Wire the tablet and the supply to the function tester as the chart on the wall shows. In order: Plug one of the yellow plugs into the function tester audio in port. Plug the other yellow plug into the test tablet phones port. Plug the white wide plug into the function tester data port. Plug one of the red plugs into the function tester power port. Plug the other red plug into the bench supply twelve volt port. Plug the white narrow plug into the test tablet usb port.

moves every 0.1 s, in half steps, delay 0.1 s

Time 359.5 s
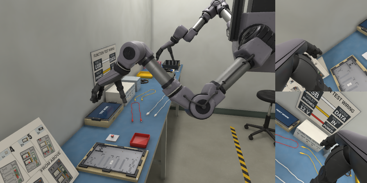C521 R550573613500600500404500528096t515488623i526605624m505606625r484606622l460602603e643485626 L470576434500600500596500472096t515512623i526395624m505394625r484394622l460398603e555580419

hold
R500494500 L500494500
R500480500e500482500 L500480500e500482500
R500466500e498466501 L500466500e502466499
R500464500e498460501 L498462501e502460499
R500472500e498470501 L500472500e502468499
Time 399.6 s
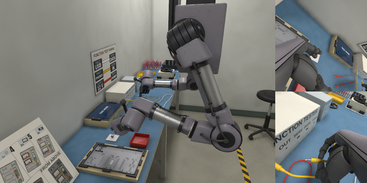C521 R501644605470595499522508597000t516536608i522554609m505545565r488542557l472540552e587598549 L481613461523523594582443494096t515512623i526395624m505394625r484394622l460398603e570593390

R499500489499534498500
R499500489500534500500i500496498
R501498488502532499500
R501500493502520499500r500500501l500500501
hold
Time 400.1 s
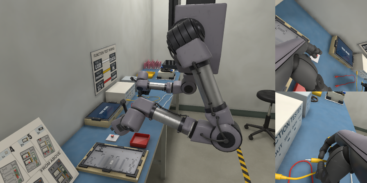C521 R501643602471595508550508586000t516536608i522554609m505545565r488542557l472540552e577601541 L481613461523523594582443494096t515512623i526395624m505394625r484394622l460398603e570593390

hold
hold
hold
B499507500
B499520500
B499535499
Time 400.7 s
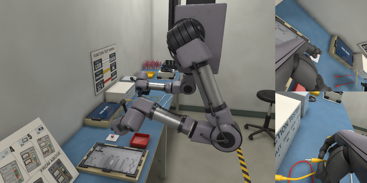C521 R502643602472595509552507585000t516536608i522554609m505545565r488542558l472540553e576601540 L481613460523523594582443493096t515512623i526395624m505394625r484394622l460398603e570593389

B499547499
B499555499
B499559499
B499559499
B499556499
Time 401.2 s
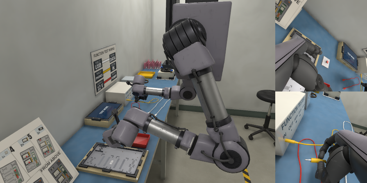C521 R495643577472595509552507585000t516536608i522554609m505545565r488542558l472540553e570601515 L474613435524523594582443493096t515512623i526395624m505394625r484394622l460398603e563593364

B499548499
B500536499
B500523500
B500509500
hold
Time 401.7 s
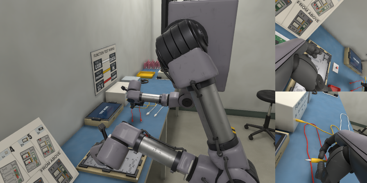C521 R489644554472595509552507585000t516536608i522554609m505545565r488542558l472540553e563601492 L467613412524523594582443493096t515512623i526395624m505394625r484394622l460398603e556593342

hold
hold
hold
hold
hold
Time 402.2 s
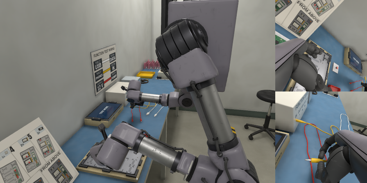C521 R489643555472595509552507585000t516536608i522554609m505545565r488542558l472540553e563601492 L467613413524523594582443493096t515512623i526395624m505394625r484394622l460398603e556593342

R475512509499508498500
R450526517498516496500
R440528518500518496500
R448526516500516496500t501505498r500500499l500500499
R467514511t501506497i499495497m500500499
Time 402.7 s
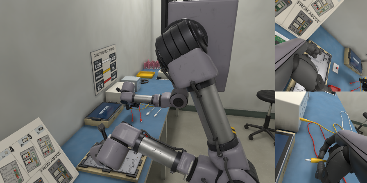C521 R481648557475596511560507580000t516536608i522554609m505545565r488542558l472540553e550601493 L467613413524523594582443493096t515512623i526395624m505394625r484394622l460398603e556593342

R480504506500504500500t502507497i500494497r500501498l500500499
R492500502t502506497m500500498l500500499
Rt502504498i500497499m500500499
R500500500m500500501r500500501
Rt501504498r500499501l500500501
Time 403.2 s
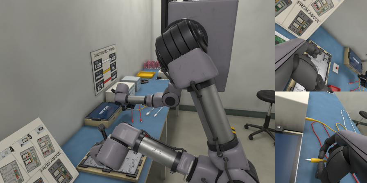C521 R476650559476596512563506577000t516536608i521554609m505545563r488543556l472540551e543600493 L467613413524523594582443493096t515512623i526395624m505394625r484394622l460398603e556593342

Rr500499501
R498500501
R494500501
R488500504
R488500504
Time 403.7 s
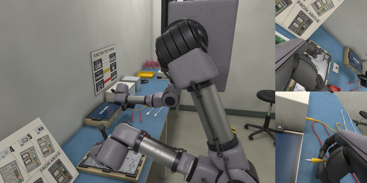C521 R475650559476596512563506577000t515536608i522554610m505545564r488542557l472540552e542600494 L467613413524523594582443493096t515512623i526395624m505394625r484394622l460398603e556593342

R490500503
R494500501
R494500501
R494498501
R495496503
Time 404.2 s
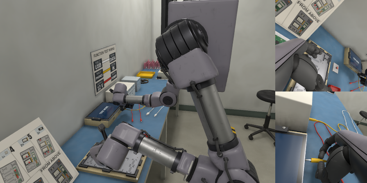C521 R473650560476596512563506577000t515536608i522554610m505545564r488542557l472540552e539599494 L467613413524523594582443493096t515512623i526395624m505394625r484394622l460398603e556593342

hold
hold
hold
R491498500500508500500i500495498m500499501r500500501l500499501
R485496501500514500500t502508496i499493495
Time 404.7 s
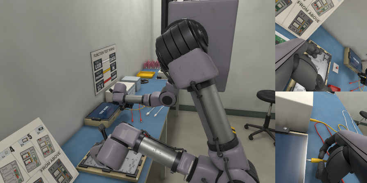C521 R472649560476596512563506577000t515536608i522554610m505545564r488542557l472540552e539599494 L467613413524523594582443493096t515512623i526395624m505394625r484394622l460398603e556593342

R487496500500510500500t503511494i499489493m500500499r500501500l500500499
R492498502t504513493i499488492r500501499
Rt505515492i499486491
Rt506517491i499485490m500500499r500500499l500501499
Rt506519489i499482487r500500499
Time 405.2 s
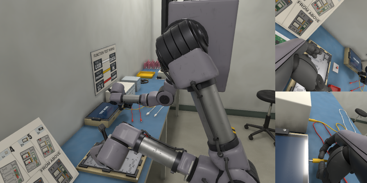C521 R471649560477596514569506572000t514537608i521554609m505545564r488543557l472540552e535598494 L468613413524523594582443493096t515512623i526395624m505394625r484394622l460398603e556593342

R490500503
R487500505
R485498506
R484498504
hold
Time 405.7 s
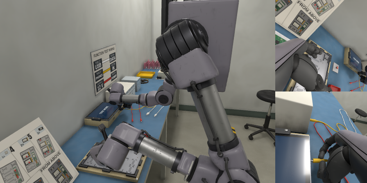C521 R470649561478596514569506572000t513538607i521554609m505545563r488543556l472540551e534598495 L468613413524523594582443493096t515512623i526395624m505394625r484394622l460398603e556593342

hold
hold
R483496502
R480496504
hold
